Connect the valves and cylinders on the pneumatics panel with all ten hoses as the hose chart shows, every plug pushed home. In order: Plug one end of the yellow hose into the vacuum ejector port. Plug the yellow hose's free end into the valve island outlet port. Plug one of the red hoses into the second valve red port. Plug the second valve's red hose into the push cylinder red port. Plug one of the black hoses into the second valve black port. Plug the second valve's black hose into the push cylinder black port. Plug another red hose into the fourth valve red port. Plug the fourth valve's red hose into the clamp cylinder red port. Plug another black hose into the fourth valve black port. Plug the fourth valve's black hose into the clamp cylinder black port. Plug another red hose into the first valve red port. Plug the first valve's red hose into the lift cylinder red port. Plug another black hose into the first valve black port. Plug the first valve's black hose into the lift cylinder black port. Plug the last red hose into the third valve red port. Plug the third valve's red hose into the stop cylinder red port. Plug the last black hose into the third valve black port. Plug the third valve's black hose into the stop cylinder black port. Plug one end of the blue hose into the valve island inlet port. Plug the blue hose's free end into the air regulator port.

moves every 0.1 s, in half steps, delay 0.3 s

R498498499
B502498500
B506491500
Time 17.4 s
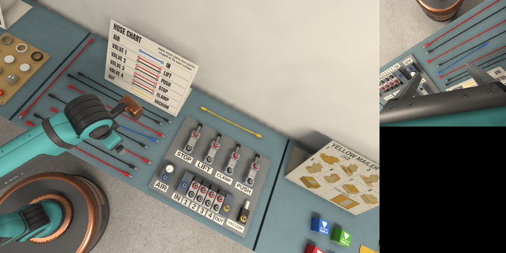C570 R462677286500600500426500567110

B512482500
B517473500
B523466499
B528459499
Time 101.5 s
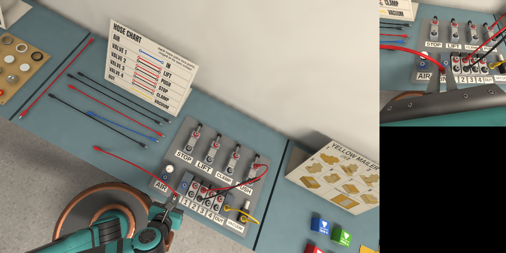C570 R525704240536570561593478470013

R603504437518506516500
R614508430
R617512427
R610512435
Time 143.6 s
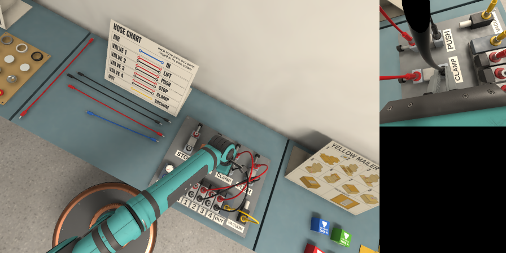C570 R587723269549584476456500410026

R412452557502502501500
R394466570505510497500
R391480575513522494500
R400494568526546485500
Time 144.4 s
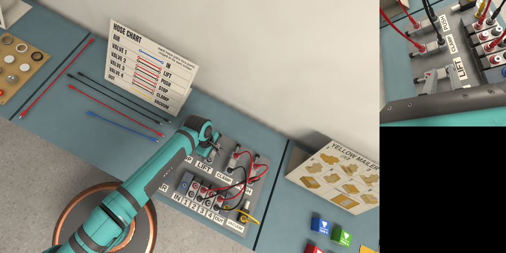C570 R562713286550583476445509417027

R439504539557590468503
R439502539557590468500
R437502536557590468500
R438502534557590466500
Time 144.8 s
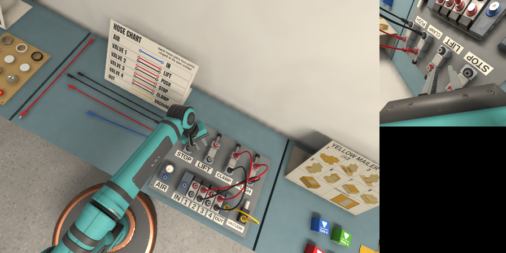C570 R549714294552582475416543467027

R438502534557588466500
R437504532557588466500
R436508529559588467500
R435510525559588467500
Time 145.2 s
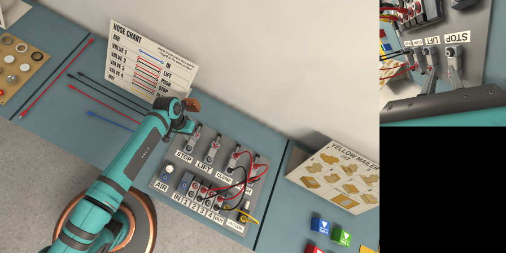C570 R537715302554580474432560543030

R432514520559586467500
R429518518559586467503
R419526515557584466500
R416532512552576469500
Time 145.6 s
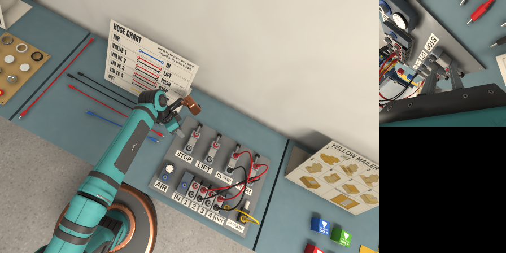C570 R524716308556579473483543589030

R423534508537552478500
R440530503521528488500
R466518499509512497500
hold
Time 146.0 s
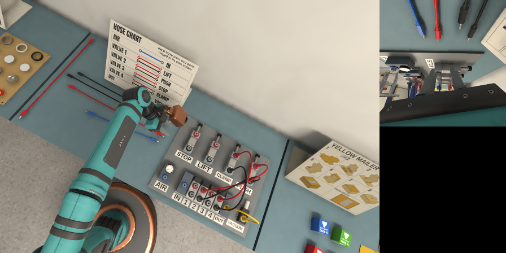C570 R510722311558577472536507593033

hold
hold
hold
hold
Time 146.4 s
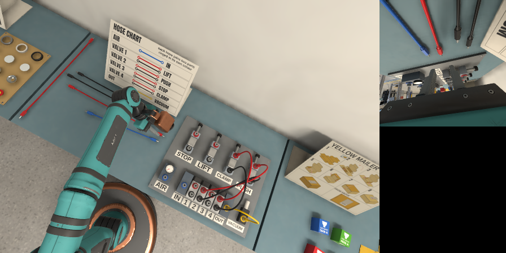C570 R504725311558576472544500590033

hold
R501496496
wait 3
R501520498
R498544499
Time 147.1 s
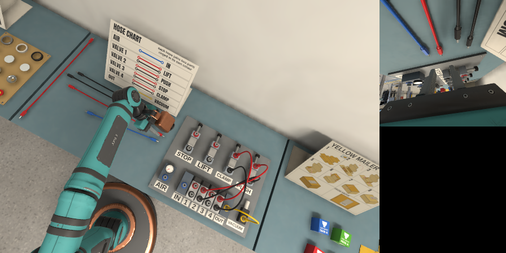C570 R504725311558577472544500590033

R498562499
R498562499
R501552498
R501536498
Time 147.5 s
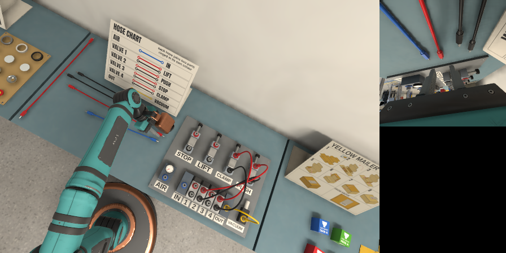C570 R504732311558577472544500590033

R499518496
hold
hold
R501498498
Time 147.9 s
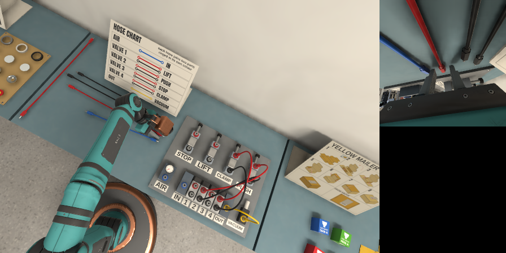C570 R504739311558577472544500590033

R501498498499500502467
hold
hold
hold
hold
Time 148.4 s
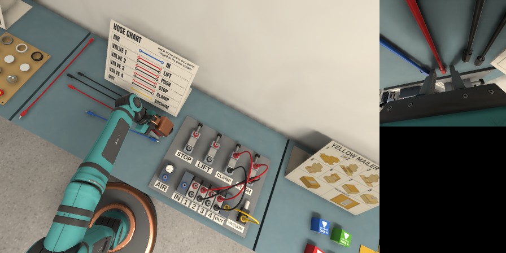C570 R504740311557577472544500590027

hold
R501472496
R503446491503500499500
R506416470513504498500
R506406449525510496500
R507412435544520496500
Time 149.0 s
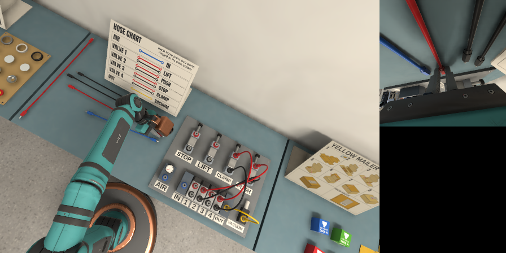C570 R504738311557577471544501590013

R506428432559526494500
R504444432568532497500
R504450432570534500500
R503452434570534506500
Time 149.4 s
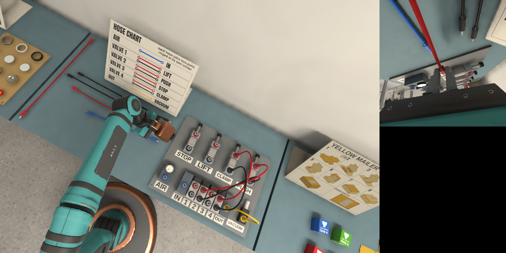C570 R505723304557580480549487586013

R506452432569534508500
R506452430569534514500
R509454429568534516500
R514458431563532521500
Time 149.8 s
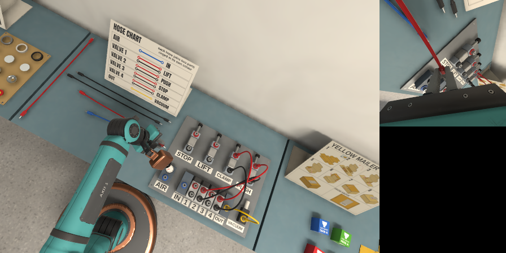C570 R506713290554584507567451556013

R519464435556530521500
R526472441549526523500
R528478448545524523500
R530482453541522522500
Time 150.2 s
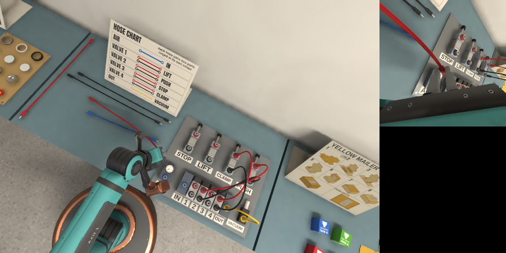C570 R508706279549582529580444521013

R533486456539520523500
R537492459537518523500
R540494463534516524500
R539494465534516526500
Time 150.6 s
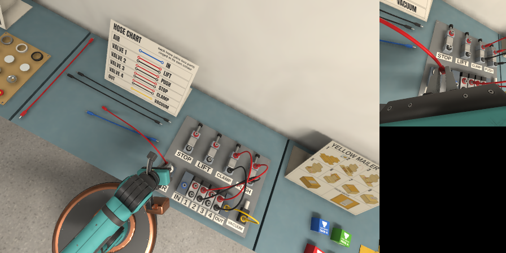C570 R513701269543577547589456492013

R546496463532516525500
R551500460530514525500
R556502458527514526500
R565508456524510523500
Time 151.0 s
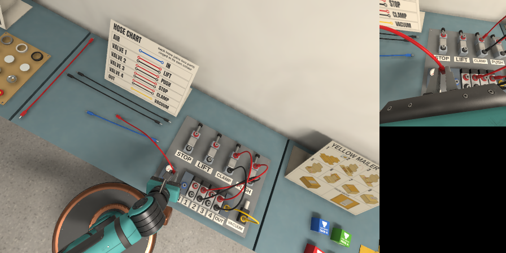C570 R520700262537572560593475473013

R580518455516506514500
R586536463508504507500
R576552481
R551558498
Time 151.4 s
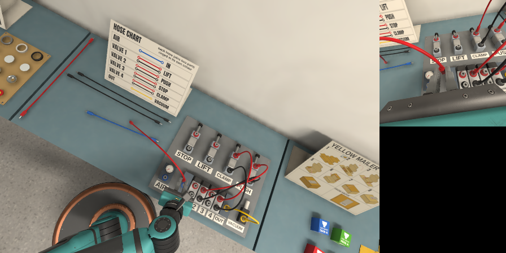C570 R532701253530565570593497462013

R528556503
R511540504
hold
hold
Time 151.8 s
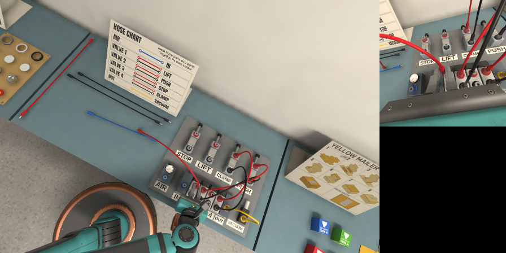C570 R545711250530564571592500461013

hold
R499498497
hold
R499504497
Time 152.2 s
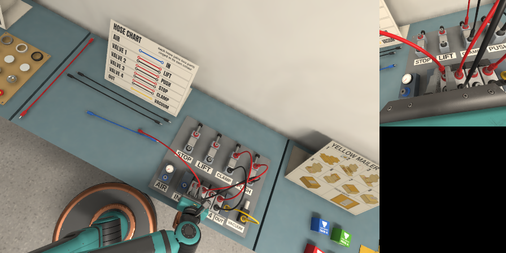C570 R546715251530564571592500461013

R498516499
R498524499502500501500
R498526499
R498522499
R499516497
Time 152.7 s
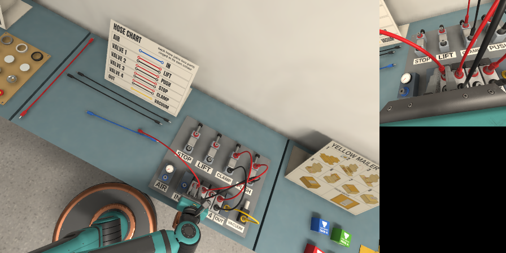C570 R546717251530564571592500461013

R499508497
hold
hold
hold
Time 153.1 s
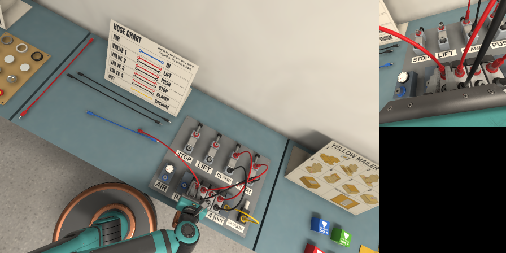C570 R546720251530563572592501461013

R498510499
R498516499496500501500
R500520500495500503500
R500522500
R500522500495500503500
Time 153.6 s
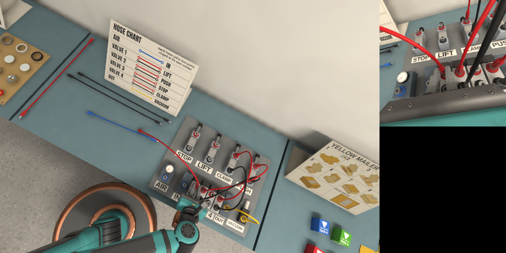C570 R546721251530563572592500461013

hold
hold
R498504499497500501500
R499496497500500500500
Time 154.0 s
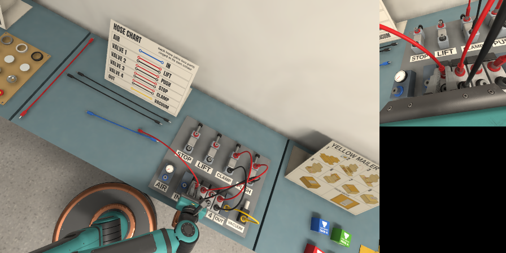C570 R546723251530563571592500461013

R499494497
hold
hold
R499496497502500501513
